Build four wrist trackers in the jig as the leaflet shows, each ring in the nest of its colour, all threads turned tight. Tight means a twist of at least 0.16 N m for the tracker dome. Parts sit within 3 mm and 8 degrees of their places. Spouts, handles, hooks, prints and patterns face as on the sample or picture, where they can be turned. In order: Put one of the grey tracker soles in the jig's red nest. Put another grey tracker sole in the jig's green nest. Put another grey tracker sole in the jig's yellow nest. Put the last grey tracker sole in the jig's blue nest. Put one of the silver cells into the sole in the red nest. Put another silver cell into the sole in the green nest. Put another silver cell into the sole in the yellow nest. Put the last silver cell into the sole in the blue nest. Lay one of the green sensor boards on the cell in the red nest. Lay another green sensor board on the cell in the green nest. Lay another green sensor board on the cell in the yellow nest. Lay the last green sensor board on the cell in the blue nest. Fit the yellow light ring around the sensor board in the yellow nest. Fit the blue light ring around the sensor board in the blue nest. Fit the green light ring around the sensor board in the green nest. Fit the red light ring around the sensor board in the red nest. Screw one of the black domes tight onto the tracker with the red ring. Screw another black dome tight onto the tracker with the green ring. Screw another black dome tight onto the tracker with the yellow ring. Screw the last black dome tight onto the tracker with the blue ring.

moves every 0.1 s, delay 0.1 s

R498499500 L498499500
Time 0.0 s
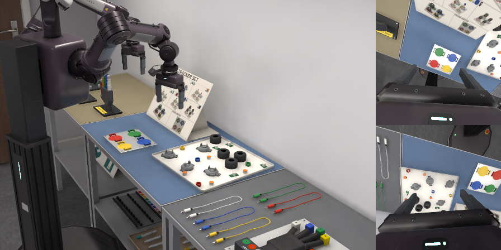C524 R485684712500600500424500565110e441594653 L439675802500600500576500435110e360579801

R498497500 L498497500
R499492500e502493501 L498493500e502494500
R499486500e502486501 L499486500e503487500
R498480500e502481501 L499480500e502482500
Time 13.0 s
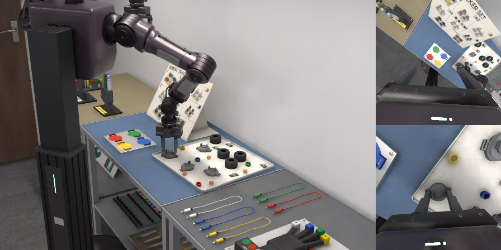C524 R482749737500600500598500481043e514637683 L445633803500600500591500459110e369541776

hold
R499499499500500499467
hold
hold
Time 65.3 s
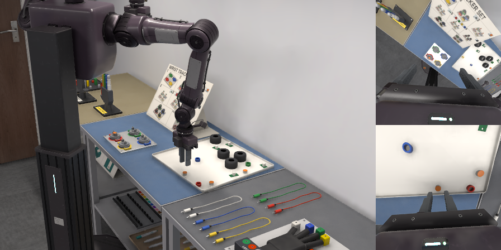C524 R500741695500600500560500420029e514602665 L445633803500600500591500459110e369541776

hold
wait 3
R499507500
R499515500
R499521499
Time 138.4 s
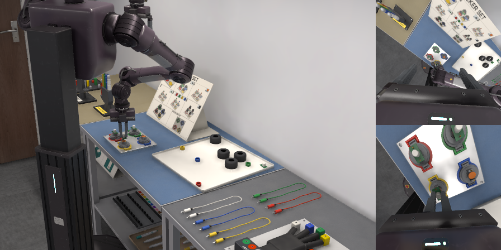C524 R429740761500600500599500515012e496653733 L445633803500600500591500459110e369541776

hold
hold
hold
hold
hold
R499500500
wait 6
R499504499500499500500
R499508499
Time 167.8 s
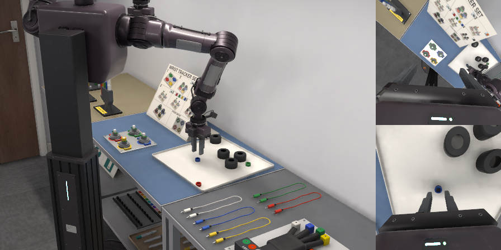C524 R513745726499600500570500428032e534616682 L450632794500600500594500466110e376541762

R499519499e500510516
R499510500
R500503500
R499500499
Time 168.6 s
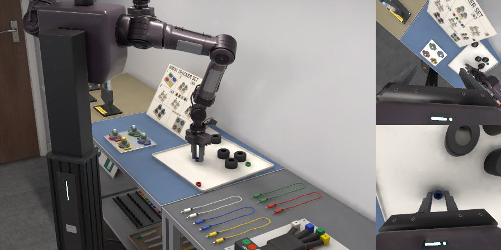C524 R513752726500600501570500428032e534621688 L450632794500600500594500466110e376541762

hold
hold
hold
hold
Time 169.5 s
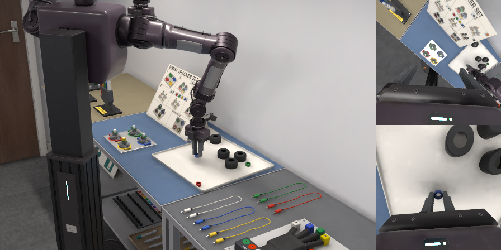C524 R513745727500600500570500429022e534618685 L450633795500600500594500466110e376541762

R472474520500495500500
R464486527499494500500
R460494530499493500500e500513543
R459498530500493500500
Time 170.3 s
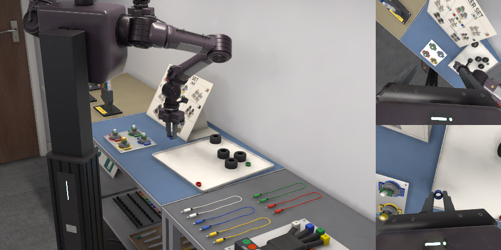C524 R482736750500600500582500442022e532624708 L450633795500600500594500466110e376541762

R459500529500493500500e478512546
R459499529501494500500e475510544
R460499529501493500500
R462499528500493500500
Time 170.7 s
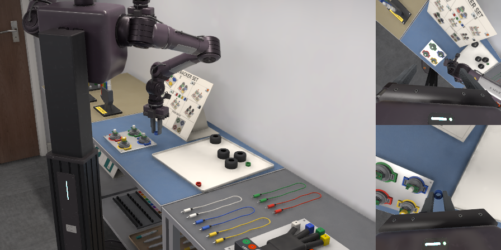C524 R465736763500600500587500451022e522630728 L450633795500600500594500466110e376541762

R467500523500495500500
R474502518500496500500
R484503511
R491504505
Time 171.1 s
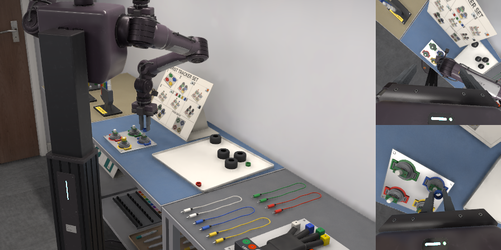C524 R451737773500600500591500458022e510634742 L450632795500600500594500466110e376541762

R496503501501499500500
hold
R500499500500500500500
hold
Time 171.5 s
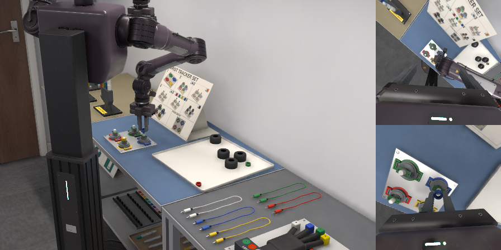C524 R450738773500600500591500459022e509635742 L450632794500600500594500466110e376541762

hold
hold
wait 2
R499504499
R500508499
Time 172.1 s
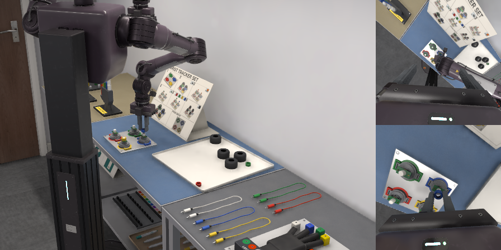C524 R451738774500600500591500458022e509635743 L450633794500600500594500466110e376541762

R500509499
R499508499
R499507499
R499505499
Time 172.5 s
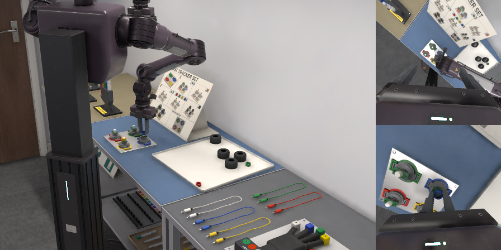C524 R451742773500600500591500458022e508637742 L450633794500600500594500466110e376541762

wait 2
R499500500
hold
R499500500500500500510
R499500499500500500509
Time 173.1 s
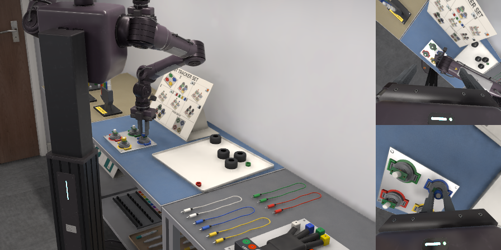C524 R451743773500600500591500458022e508637742 L450632794500600500594500466110e376541762

hold
hold
R499499500
hold
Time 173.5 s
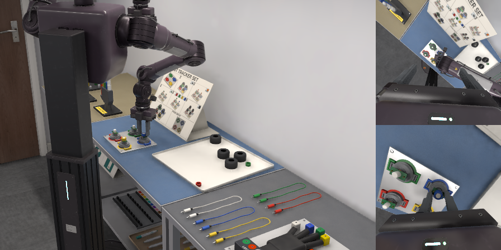C524 R451744773500600500591500458031e508638742 L450633795500600500594500466110e376541762

hold
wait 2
R499493499
R502487498500500500503
R514485492
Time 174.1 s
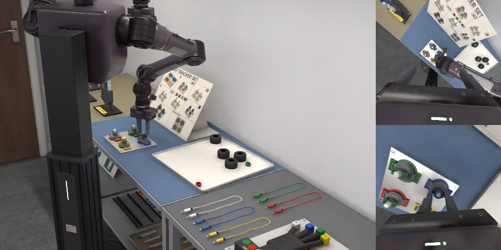C524 R451741773500600500591500458031e508637742 L450633795500600500594500466110e376541762

R528486485500501499500
R539491480
R544496476500501500500e530485467
R546499475e528483465
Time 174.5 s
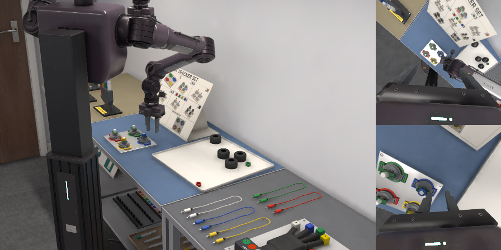C524 R464737767500600500590500457034e518632734 L450632794500600500594500466110e376541762

R545499477500501500500
R545499477500502500500
R545499477
R545499476500501500500
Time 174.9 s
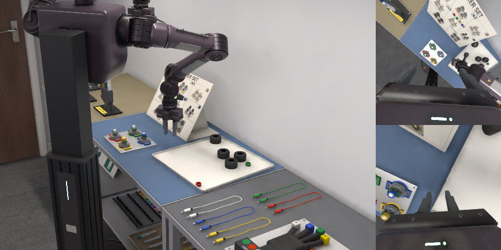C524 R485737757500600500589500455034e529625717 L450633794500600500594500466110e376541762

R545500476500501500500
R545500476500501500500
R545499476500502500500
R545499477
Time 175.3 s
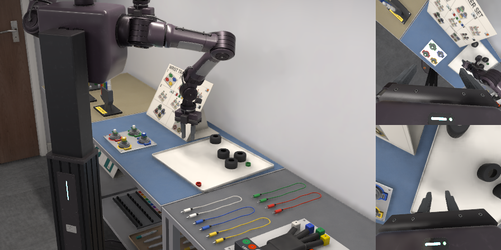C524 R505737746500600500589501454034e534619699 L450632794500600500594500466110e376541762

R545499477500501499500
R545499477500501499500
R545499477500501500500
R545499477500501500500
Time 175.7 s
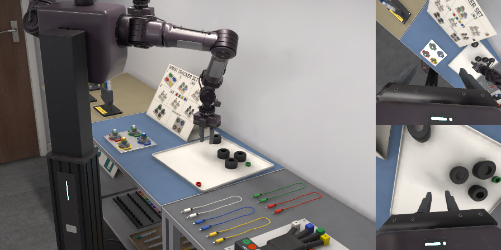C524 R526737736500600500588500452034e535615685 L450632794500600500594500466110e376541762

R546499476500502500500
R545500476
R545500476500501499500
R544499477500501499500
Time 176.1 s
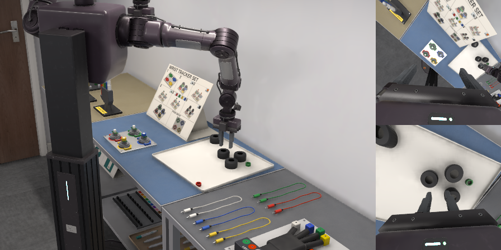C524 R546737726500600500587501451034e534612677 L450632794500600500594500466110e376541762

R542500478
R536503481500501500500
R528505486
R517507491
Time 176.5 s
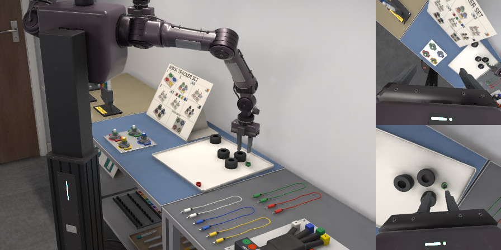C524 R564738717500600500586501449034e534612676 L450632794500600500594500466110e376541762

R506507495e503503512
R501503498
R500499500
hold
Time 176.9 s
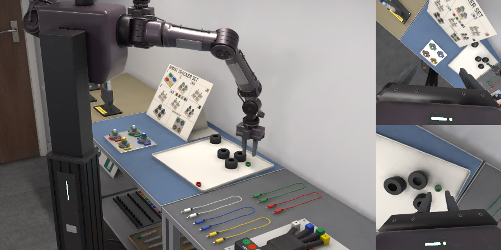C524 R568741715500600500586500449034e534613679 L450633795500600500594500466110e376541762

hold
hold
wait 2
R498506500
R497514500
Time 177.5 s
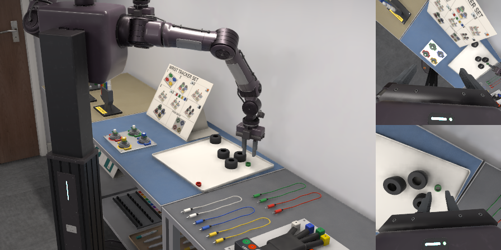C524 R568741715500600500586500449034e534613679 L450632794500600500594500466110e376541762

R498521499
R499523499
R499518499
R498510500500501499500
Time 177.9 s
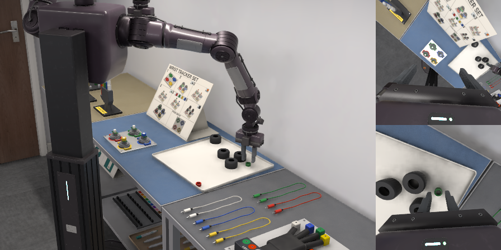C524 R567750716500600500586500449034e535618685 L450633794500600500594500466110e376541762

R498503499
hold
hold
R499499500500500500466
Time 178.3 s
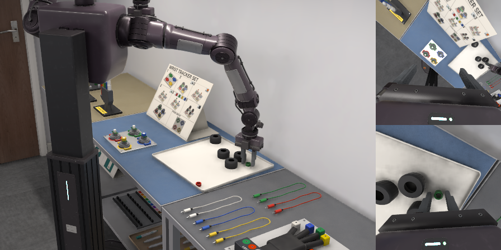C524 R567752716500600500586500449034e534619687 L450632794500600500594500466110e376541762

R499499500
hold
hold
hold
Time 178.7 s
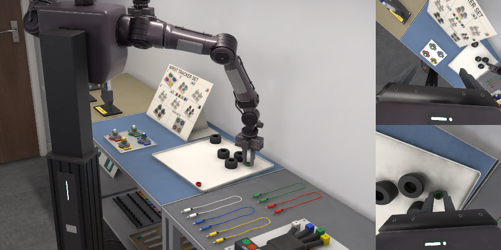C524 R567753716500600500586500449022e534620687 L450633795500600500594500466110e376541762

hold
hold
hold
R499487499
R497475500
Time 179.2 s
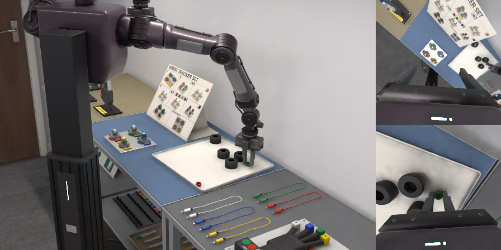C524 R567752716500600500586500449022e534619687 L450633794500600500594500466110e376541762

R489466506500499500500
R479463512
R467473519500498500500
R458486525500497500500
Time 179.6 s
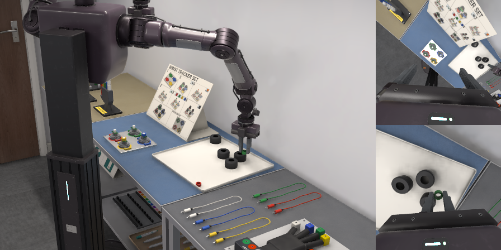C524 R561738719501600500586500450022e534612678 L450632794500600500594500466110e376541762

R455494528
R454498527499498501500
R454500527500497501500
R454500527500497500500
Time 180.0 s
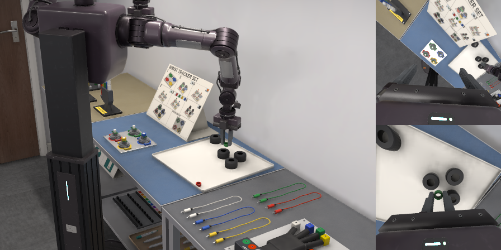C524 R542736731500600500588500453022e534612679 L450633795500600500594500467110e376541762

R454499527500497500500e503505526
R453499527
R454498527500498500500
R454499527500497500500
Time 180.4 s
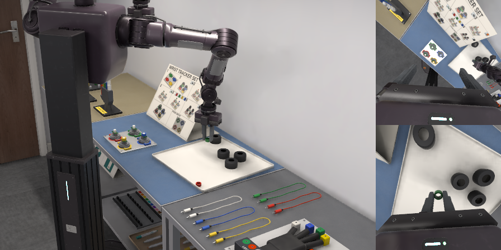C524 R522736744500600500590500456022e535615689 L450632794500600500594500466110e376541762

R455499527500497500500
R454499527500498500500
R454499527500498500500
R454499527501497500500e488509542
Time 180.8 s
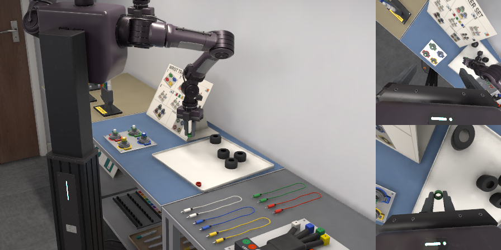C524 R502736756500600500592500460022e534619704 L450633794500600500594500466110e376541762

R454499527500497500500e484510544
R454499527500497500500e481512542
R455500526500498500500e478513540
R455499527500498500500
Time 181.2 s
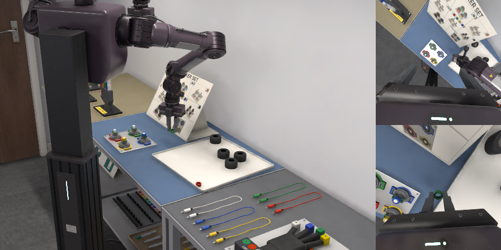C524 R482736768500600500593500464022e527624722 L450633795500600500594500466110e376541762

R454499528500497500500
R454499528
R455499526501498500500
R455499526501497500500
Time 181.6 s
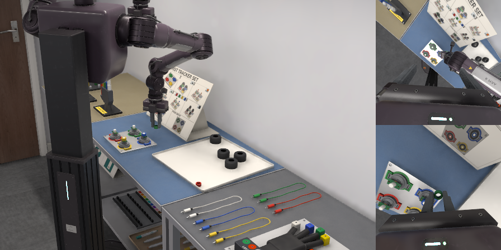C524 R463736780500600500594500467022e515630739 L450633795500600500594500466110e376541762

R455499527500497500500
R456499526500498500500
R462501522500498500500
R470502517
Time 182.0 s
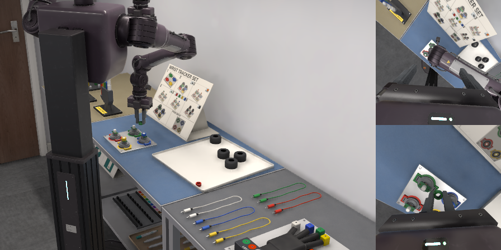C524 R444736792500600500596500471022e498633752 L450632795500600500594500466110e377541762

R480503511501499500500
R490504505
R497503501
R499500500
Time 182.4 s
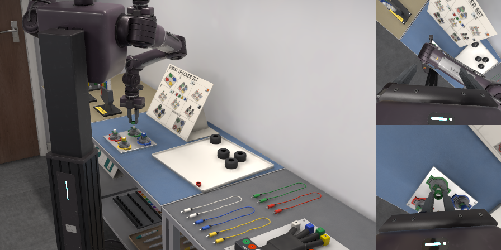C524 R436738796500600500596500472022e489635756 L450632795500600500594500466110e376541762

hold
hold
hold
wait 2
R501504499
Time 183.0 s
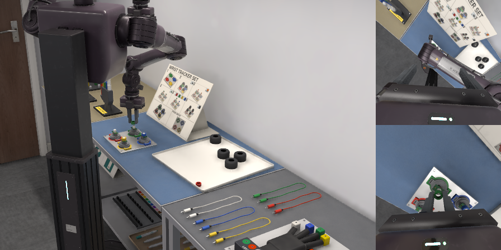C524 R436738797500600500596500472022e488635756 L450632795500600500594500466110e376541762

R502508499
R501510499
R499509499
R499507499
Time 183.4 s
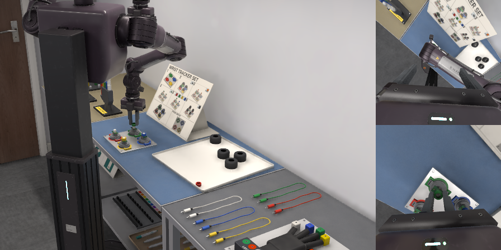C524 R437741797500600500596500472022e488637756 L450632795500600500594500466110e376541762

R500505499
hold
hold
hold
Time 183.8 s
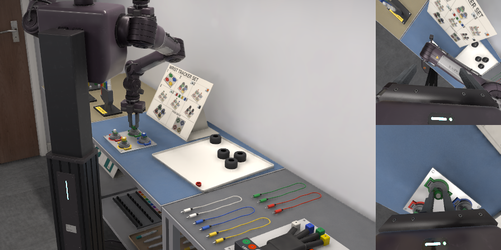C524 R437743797500600500596500472022e487638756 L450632794500600500594500466110e376541762

hold
hold
hold
hold
R500500499500500500510
R500500499500500500509
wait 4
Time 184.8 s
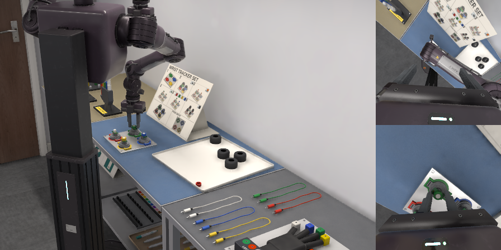C524 R437744797500600500596500472031e487638755 L450633795500600500594500466110e376541762

hold
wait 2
R499492500
R501486498500502500503e504491503
R508484487500511500500
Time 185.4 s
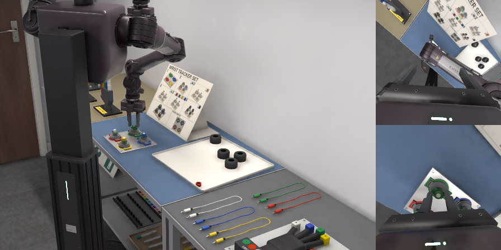C524 R437742797500600500596500472031e487637756 L450633795500600500594500466110e376541762

R515487473500521500500
R520491466500527500500
R522495463500530500500
R522499462499532500500
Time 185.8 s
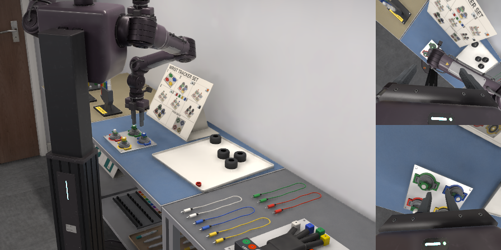C524 R445737783500600500578500437034e502637747 L450632794500600500594500466110e376541762

R521500463499532500500
R521500464500531499500
R521500463500531499500
R521500463500532500500
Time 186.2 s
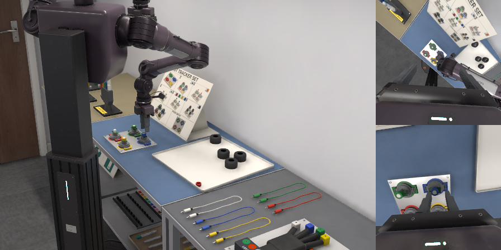C524 R454737769500600500545500411034e512639737 L450633794500600500594500466110e376541762

R522499463500532500500
R522499463499531500500
R521500463499531500500e520493464
R521500464500532500500e518490463
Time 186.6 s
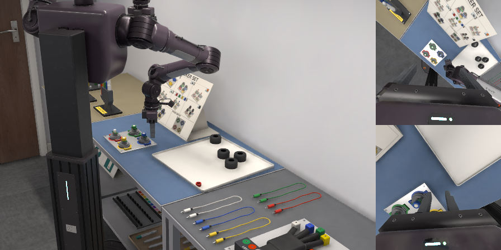C524 R464737753500600500499500400034e522639721 L450632794500600500594500466110e376541762

R521500464500532500500
R521500463500531500500
R521499463500531500500
R521499463500531500500
